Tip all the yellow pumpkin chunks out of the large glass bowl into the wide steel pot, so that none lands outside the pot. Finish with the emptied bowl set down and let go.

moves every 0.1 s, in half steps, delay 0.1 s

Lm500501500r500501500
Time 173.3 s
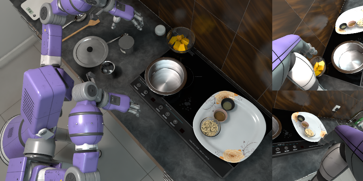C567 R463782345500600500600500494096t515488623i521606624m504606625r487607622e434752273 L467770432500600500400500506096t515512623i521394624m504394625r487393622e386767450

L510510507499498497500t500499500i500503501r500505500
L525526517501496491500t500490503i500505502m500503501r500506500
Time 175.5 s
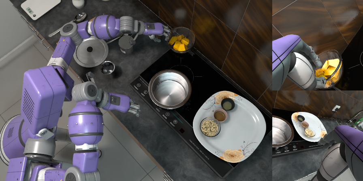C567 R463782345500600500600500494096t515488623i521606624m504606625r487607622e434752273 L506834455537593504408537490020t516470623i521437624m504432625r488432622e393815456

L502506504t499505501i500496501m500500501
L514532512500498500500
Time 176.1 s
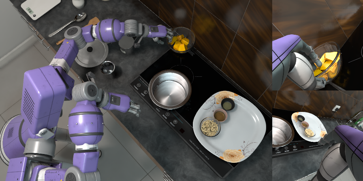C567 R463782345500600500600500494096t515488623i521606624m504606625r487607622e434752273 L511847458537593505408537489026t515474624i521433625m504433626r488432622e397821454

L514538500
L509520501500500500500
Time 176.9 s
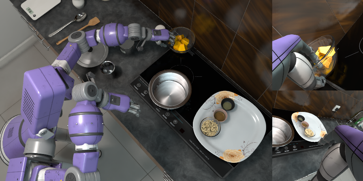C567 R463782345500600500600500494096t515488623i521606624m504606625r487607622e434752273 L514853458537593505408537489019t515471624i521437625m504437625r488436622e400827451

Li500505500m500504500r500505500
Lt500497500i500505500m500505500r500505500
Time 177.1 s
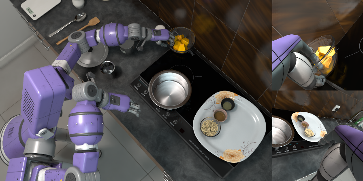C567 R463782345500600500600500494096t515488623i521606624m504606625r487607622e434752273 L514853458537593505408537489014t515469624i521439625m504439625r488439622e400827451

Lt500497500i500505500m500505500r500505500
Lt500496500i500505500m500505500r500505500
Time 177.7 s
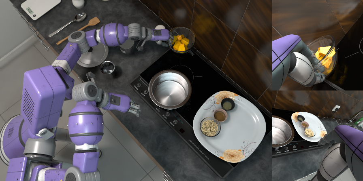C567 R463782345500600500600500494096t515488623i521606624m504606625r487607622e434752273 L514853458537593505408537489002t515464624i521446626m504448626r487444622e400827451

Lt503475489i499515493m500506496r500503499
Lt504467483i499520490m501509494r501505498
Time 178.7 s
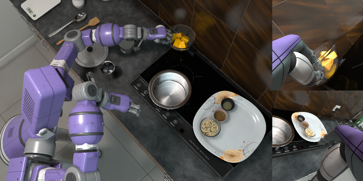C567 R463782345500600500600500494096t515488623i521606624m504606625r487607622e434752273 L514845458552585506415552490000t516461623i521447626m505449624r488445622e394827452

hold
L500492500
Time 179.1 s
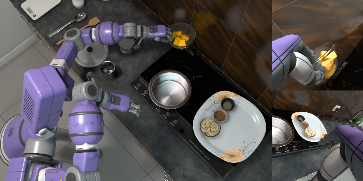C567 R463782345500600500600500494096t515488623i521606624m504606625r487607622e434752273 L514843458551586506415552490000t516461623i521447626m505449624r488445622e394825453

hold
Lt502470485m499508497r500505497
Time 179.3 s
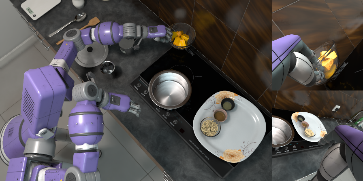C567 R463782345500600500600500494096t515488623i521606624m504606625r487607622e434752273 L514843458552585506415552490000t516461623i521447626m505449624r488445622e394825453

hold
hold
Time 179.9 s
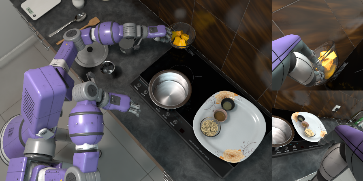C567 R463782345500600500600500494096t515488623i521606624m504606625r487607622e434752273 L514843458552585506415552490000t516461623i521447626m503449625r487446621e394825453

hold
hold
hold
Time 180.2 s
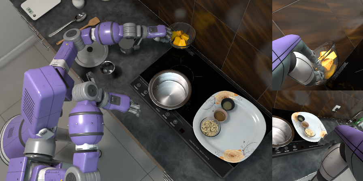C567 R463782345500600500600500494096t515488623i521606624m504606625r487607622e434752273 L514843458552585506415552490000t516461623i521447626m503449625r487446621e394825453

hold
hold
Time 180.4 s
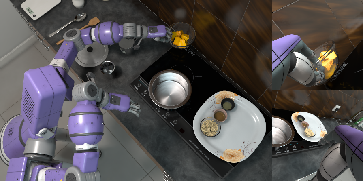C567 R463782345500600500600500494096t515488623i521606624m504606625r487607622e434752273 L514843458552585506415552490000t516461623i521447626m503449625r487446621e394825453

hold
hold
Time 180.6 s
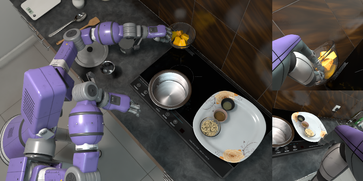C567 R463782345500600500600500494096t515488623i521606624m504606625r487607622e434752273 L514843458552585506415552490000t516461623i521447626m503449625r487446621e394825453

hold
hold
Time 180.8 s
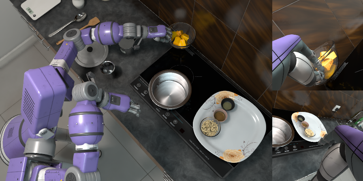C567 R463782345500600500600500494096t515488623i521606624m504606625r487607622e434752273 L514843458552585506415552490000t516461623i521447626m503449625r487446621e394825453

Lt501470485m501507495
hold
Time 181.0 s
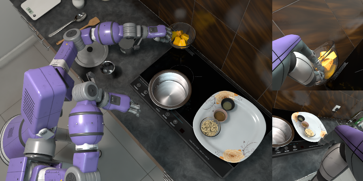C567 R463782345500600500600500494096t515488623i521606624m504606625r487607622e434752273 L514843458552585506415552490000t516461623i521447626m503449625r487446621e394825453

hold
hold
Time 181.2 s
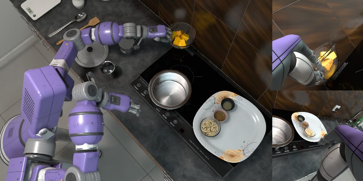C567 R463782345500600500600500494096t515488623i521606624m504606625r487607622e434752273 L514843458552585506415552490000t515461623i521447626m504449625r487446621e394825453

hold
hold
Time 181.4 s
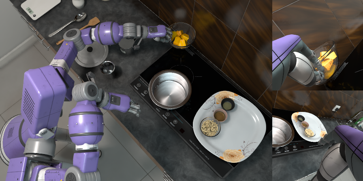C567 R463782345500600500600500494096t515488623i521606624m504606625r487607622e434752273 L514843458552585506415552490000t515461623i521447626m504449624r487445621e394825453

L496470495501500496500
L492442487502502494500
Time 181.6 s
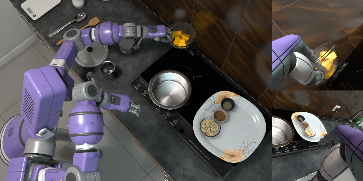C567 R463782345500600500600500494096t515488623i521606624m504606625r487607622e434752273 L514843458552585506415552490000t515461623i521447626m504449624r487445621e394825453

L480418472506508492500
L470416455510512492500
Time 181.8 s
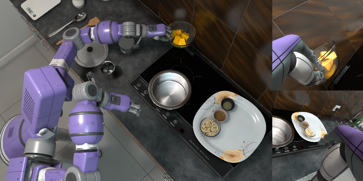C567 R463782345500600500600500494096t515488623i521606624m504606625r487607622e434752273 L513837457553584506416554490000t515461623i521447626m504449624r487446621e393823454

L464426442518516495500
L462444435526518501500
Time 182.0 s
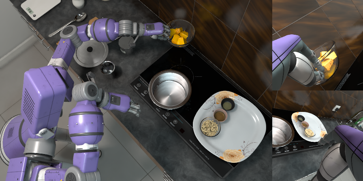C567 R463782345500600500600500494096t515488623i521606624m504606625r487607622e434752273 L510828452555583506417556496000t515461623i521447626m504449624r487445621e391820455

L466462436531518504500
L473478440531518504500
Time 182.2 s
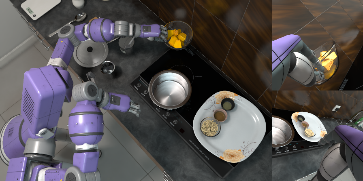C567 R463782345500600500600500494096t515488623i521606624m504606625r487607622e434752273 L506822446555583510417555506000t515461623i521447626m504449624r487445621e389819456

L479486445534516504500
L483488450535514502500
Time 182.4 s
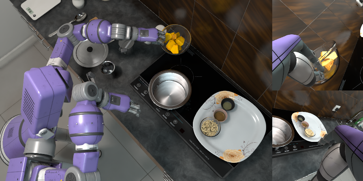C567 R463782345500600500600500494096t515488623i521606624m504606625r487607622e434752273 L503820439554582516416552518000t515461623i521447625m504449624r487445621e389817456

L489490452533516501500
L494490455532516500500
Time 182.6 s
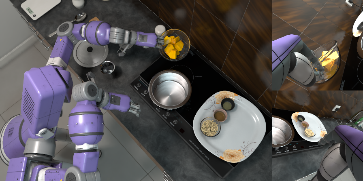C567 R463782345500600500600500494096t515488623i521606624m504606625r487607622e434752273 L501819434554580525417547529000t515461623i521448625m503448625r487444622e389814456

L499492458533516498500
L502494461533518498500t501470485r501509496
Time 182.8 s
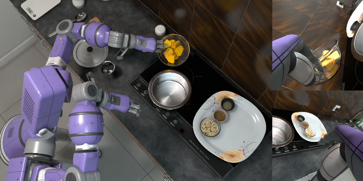C567 R463782345500600500600500494096t515488623i521606624m504606625r487607622e434752273 L500818430555578531418542540000t514462623i521448625m503448625r487443622e390810457

L508494467531518497500
L512494472531516497500
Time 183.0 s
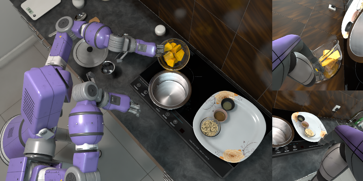C567 R463782345500600500600500494096t515488623i521606624m504606625r487607622e434752273 L501817425557573537421536550000t514462623i521448625m503448625r487442622e391804457

L512496479529512496500
L509496487524510497500
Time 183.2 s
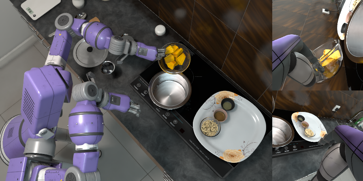C567 R463782345500600500600500494096t515488623i521606624m504606625r487607622e434752273 L502817423560569542425530559000t514462623i521449625m503448625r487442622e393796457

L504496493514506497500t503470485i498518491m501509496r502511495
L501496498
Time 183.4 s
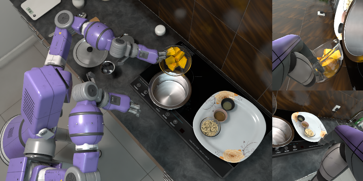C567 R463782345500600500600500494096t515488623i521606624m504606625r487607622e434752273 L504817421562564546427524564000t514462623i521449625m503448625r487441623e394791456

hold
hold
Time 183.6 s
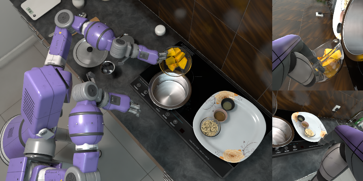C567 R463782345500600500600500494096t515488623i521606624m504606625r487607622e434752273 L504817421562563547428523565000t514462623i522449625m503448625r488441623e395790456

hold
hold
L499494502
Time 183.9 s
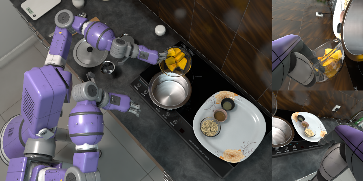C567 R463782345500600500600500494096t515488623i521606624m504606625r487607622e434752273 L504817421562563547428523565000t514462623i522449625m503448626r488441623e395790456

hold
hold
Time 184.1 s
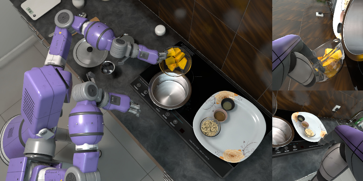C567 R463782345500600500600500494096t515488623i521606624m504606625r487607622e434752273 L504816421562563547428523565000t514462623i522450625m503448626r488441623e394790456

hold
L504496493511504495500
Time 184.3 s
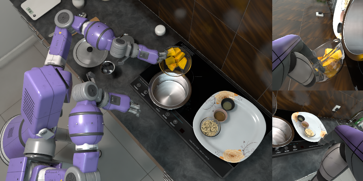C567 R463782345500600500600500494096t515488623i521606624m504606625r487607622e434752273 L504816421562563547428523565000t514462623i522450625m503448626r488441623e394790456

L508496488523506494500t504469486i497517492m501509495r501512494
L508498484532506492500
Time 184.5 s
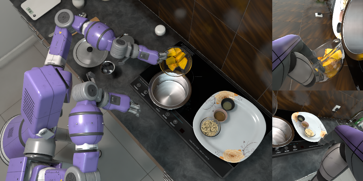C567 R463782345500600500600500494096t515488623i521606624m504606625r487607622e434752273 L505816421564560549429520568000t514462623i522450625m503448626r488441623e395789456

L507498483534506492500
L505500482536506490500
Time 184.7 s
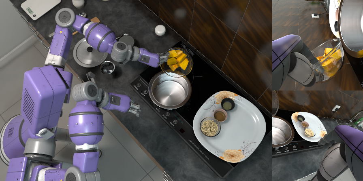C567 R463782345500600500600500494096t515488623i521606624m504606625r487607622e434752273 L506816419566552555431512571000t514462624i520450625m503448626r488441623e397785454

L503502481535506487500
L501502481534506485500
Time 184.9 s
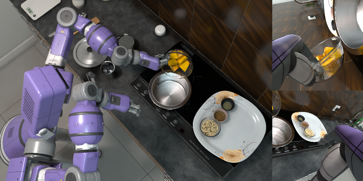C567 R463782345500600500600500494096t515488623i521606624m504606625r487607622e434752273 L507816417568542559433504574000t513463624i520450625m503447626r488441623e400781453

L501500481536506486500
L500498483534504485500t505469485i499515493
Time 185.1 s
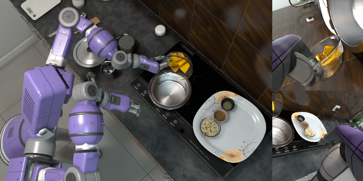C567 R463782345500600500600500494096t515488623i521606624m504606625r487607622e434752273 L507816415572530563435497576000t513463624i520450625m503448626r488441623e402780452

L500496483534504482500
L497496483532506481500
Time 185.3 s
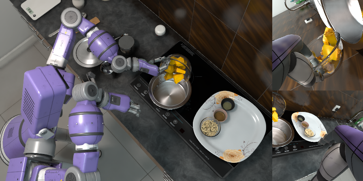C567 R463782345500600500600500494096t515488623i521606624m504606625r487607622e434752273 L507816414574518565436491576000t513463624i522451625m503448626r488441622e405778450

L496496485532508481500
L496498485532510481500t506467484i496513493r501511494
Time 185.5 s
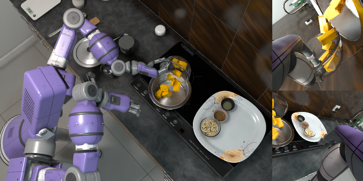C567 R463782345500600500600500494096t515488623i521606624m504606625r487607622e434752273 L507815412576505565437485576000t514463624i523452624m503448625r488441622e407778449

L496500485531510480500
L493502486531510480500
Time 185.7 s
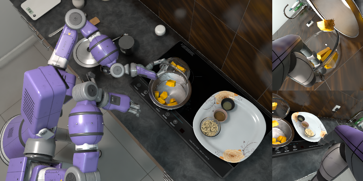C567 R463782345500600500600500494096t515488623i521606624m504606625r487607622e434752273 L507814410579492561439480576000t514464624i524452624m504448625r488442621e409779449

L493502486531510480500r500508496
L491502484530510477500
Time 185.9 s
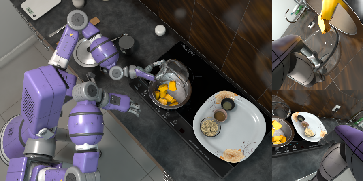C567 R463782345500600500600500494096t515488623i521606624m504606625r487607622e434752273 L506814408580480557440475576000t514464624i525453624m504448625r488443621e410780449

L491504484530510477500
L493506486530510477500
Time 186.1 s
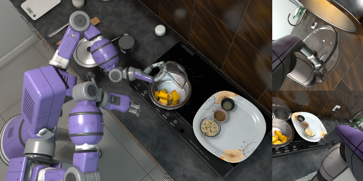C567 R463782345500600500600500494096t515488623i521606624m504606625r487607622e434752273 L505814406580467550441471575000t514465624i525453624m504448625r488443621e412782449

L492504487527510477500
L491504489523510480500
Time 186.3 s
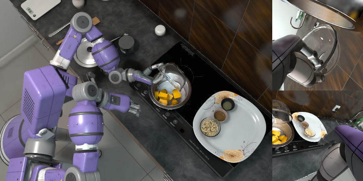C567 R463782345500600500600500494096t515488623i521606624m504606625r487607622e434752273 L504815404578455543441468574000t515465624i525453624m504448625r488443620e413783448

L492504490517508485500t506465483i494513493m501509495
L496502495508504491500
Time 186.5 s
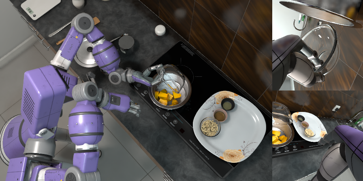C567 R463782345500600500600500494096t515488623i521606624m504606625r487607622e434752273 L503815403577447536441465573000t515465625i525452624m504448625r488443620e415784448

hold
hold
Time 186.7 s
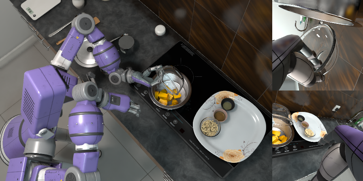C567 R463782345500600500600500494096t515488623i521606624m504606625r487607622e434752273 L503815402576444534442465573000t515464624i522451624m504448625r488444620e415785448

Lt507465483i498513494m501510495r501505498
L500496500497500501500
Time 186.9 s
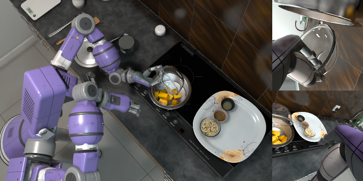C567 R463782345500600500600500494096t515488623i521606624m504606625r487607622e434752273 L503815402576444534442465573000t514464624i521451624m504448625r488444620e415785448

L504494505490496508500i500512495
L508490510481492514500i503511495m501510494r500504498
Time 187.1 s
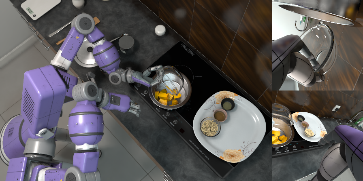C567 R463782345500600500600500494096t515488623i521606624m504606625r487607622e434752273 L503815403577446535442465573000t515464624i517450624m504448625r488446619e415785448

L510488514472488520500i501513494
L510490517463486526500i498515492
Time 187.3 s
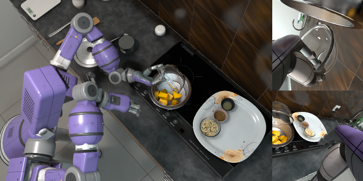C567 R463782345500600500600500494096t515488623i521606624m504606625r487607622e434752273 L504814404578454542441467574000t516464624i522450625m504448625r488445620e414784448

L510492517460486526500
L509492518459486525500t504466482i499514493r500504498
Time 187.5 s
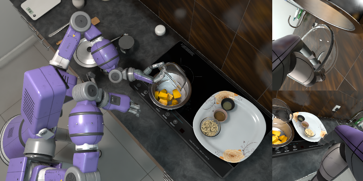C567 R463782345500600500600500494096t515488623i521606624m504606625r487607622e434752273 L505814407580469552440471575000t516463624i519450624m503448625r488445620e412782448

L509492518458488522500i502512495m502511494e484480502
L507494519458488522500e486482500
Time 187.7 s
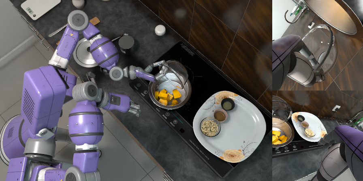C567 R463782345500600500600500494096t515488623i521606624m504606625r487607622e434752273 L506814409579486559439477576000t515463624i517450624m503448625r488444620e411781449

L504496519458488522500
L503498521457488521500t504468484i497516492m499508496
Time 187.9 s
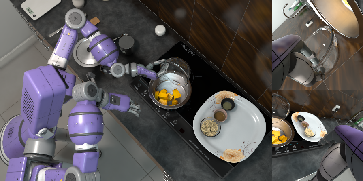C567 R463782345500600500600500494096t515488623i521606624m504606625r487607622e434752273 L507815411577503564437483576000t516462624i523449625m507448625r488442620e409778449

L501498520455490520500
L498496521454492517500
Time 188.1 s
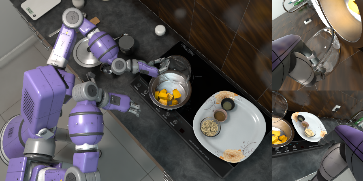C567 R463782345500600500600500494096t515488623i521606624m504606625r487607622e434752273 L507815414573520565435490575000t517462624i524450625m506448625r488442621e407778449

L497494522454492515500
L494492523452492511500
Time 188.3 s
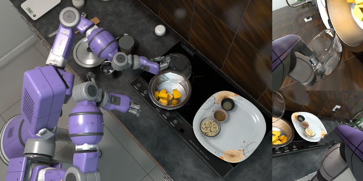C567 R463782345500600500600500494096t515488623i521606624m504606625r487607622e434752273 L507816416569536563433499574000t517462624i524450625m506448625r488441621e404778451

L491492520453490509500
L487496520452488506500i495517492m499509495
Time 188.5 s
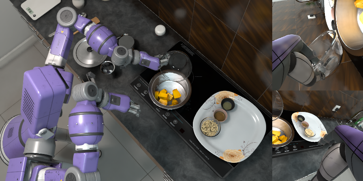C567 R463782345500600500600500494096t515488623i521606624m504606625r487607622e434752273 L506816418565550557431509571000t517462624i524450625m506448625r488441621e400780452

L482498519453486505500
L479500520456482501500
